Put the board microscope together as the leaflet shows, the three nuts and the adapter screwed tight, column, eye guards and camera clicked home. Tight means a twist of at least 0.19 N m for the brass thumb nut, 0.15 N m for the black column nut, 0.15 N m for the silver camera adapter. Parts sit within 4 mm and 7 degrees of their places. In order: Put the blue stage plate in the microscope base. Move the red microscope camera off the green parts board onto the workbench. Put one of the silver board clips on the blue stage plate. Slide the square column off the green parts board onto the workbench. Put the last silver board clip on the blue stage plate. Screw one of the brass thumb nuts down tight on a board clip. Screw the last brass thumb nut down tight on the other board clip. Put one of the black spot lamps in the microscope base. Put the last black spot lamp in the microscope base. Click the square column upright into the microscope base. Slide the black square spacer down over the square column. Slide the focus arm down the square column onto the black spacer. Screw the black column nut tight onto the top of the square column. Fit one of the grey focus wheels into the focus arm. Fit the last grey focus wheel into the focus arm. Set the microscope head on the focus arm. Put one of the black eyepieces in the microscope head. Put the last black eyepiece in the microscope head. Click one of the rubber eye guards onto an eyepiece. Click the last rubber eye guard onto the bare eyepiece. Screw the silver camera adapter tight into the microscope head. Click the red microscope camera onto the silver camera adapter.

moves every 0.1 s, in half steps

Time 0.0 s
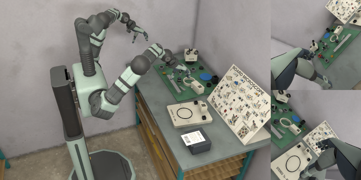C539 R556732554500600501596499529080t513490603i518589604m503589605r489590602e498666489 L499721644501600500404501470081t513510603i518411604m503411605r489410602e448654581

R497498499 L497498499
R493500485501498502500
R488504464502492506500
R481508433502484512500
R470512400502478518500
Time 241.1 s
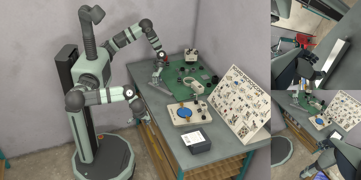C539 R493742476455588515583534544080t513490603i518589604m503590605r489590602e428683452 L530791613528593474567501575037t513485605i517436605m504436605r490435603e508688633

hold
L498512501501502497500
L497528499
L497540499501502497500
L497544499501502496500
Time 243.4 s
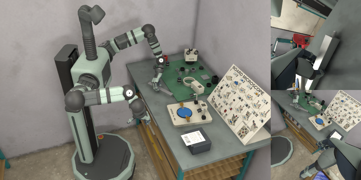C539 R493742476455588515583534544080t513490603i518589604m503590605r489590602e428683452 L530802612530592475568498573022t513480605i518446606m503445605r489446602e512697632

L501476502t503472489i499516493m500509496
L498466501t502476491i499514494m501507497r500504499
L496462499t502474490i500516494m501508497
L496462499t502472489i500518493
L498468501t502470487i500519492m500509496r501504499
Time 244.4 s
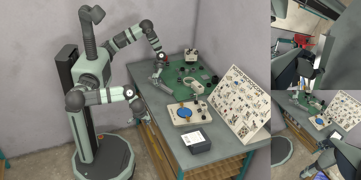C539 R493742476455588515583535544080t513490603i518589604m503590605r489590602e428683452 L530793612530592476568498573019t514478604i519446605m503446605r489447602e509689631

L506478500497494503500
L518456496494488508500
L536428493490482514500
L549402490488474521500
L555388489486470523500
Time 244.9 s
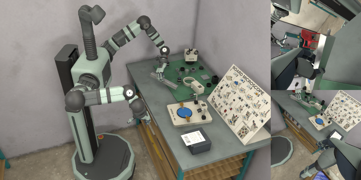C539 R493742476455588515583534544080t513490603i518589604m503590605r489590602e428683452 L538778611523593473557510582019t514478604i519447605m503447605r489447602e504684639

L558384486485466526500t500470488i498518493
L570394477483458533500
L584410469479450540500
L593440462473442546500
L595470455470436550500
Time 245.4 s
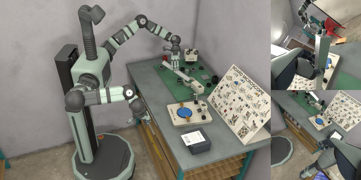C539 R493742476455588515583534544080t513490603i518589604m503590605r489590602e428683452 L558753603505592462512538592019t513478604i520447605m503446605r489449601e502692654

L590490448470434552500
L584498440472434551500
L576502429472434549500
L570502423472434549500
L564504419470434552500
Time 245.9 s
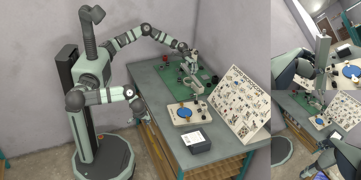C539 R493742476455588515583535544080t513490603i518589604m503590605r489590602e428683452 L579752588494579439446548569019t513478604i520447605m503446605r489449601e508704651

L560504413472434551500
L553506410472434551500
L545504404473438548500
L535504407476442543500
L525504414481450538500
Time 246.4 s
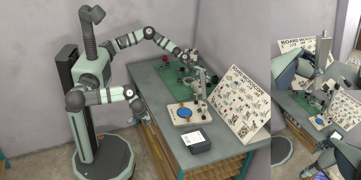C539 R493742476455588515583535544080t513490603i518589604m503590605r489590602e428683452 L597752562505557418402518506019t512478604i520447605m503446605r489448601e513704637

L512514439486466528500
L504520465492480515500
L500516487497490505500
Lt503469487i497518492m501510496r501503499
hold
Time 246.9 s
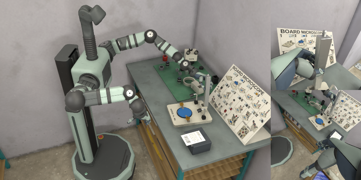C539 R493742476455588515583535544080t513490603i518589604m503590605r489590602e428683452 L600755552513552415401504487019t512478604i519447605m503446605r489448601e515705629

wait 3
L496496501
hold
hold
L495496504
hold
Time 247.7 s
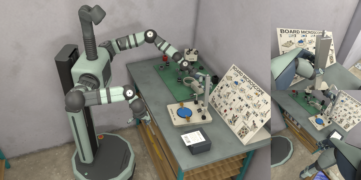C539 R493742476455588515583534544080t513490603i518589604m503590605r489590602e428683452 L599755552513552416401504487019t512478604i518447605m504446605r489448601e515705629

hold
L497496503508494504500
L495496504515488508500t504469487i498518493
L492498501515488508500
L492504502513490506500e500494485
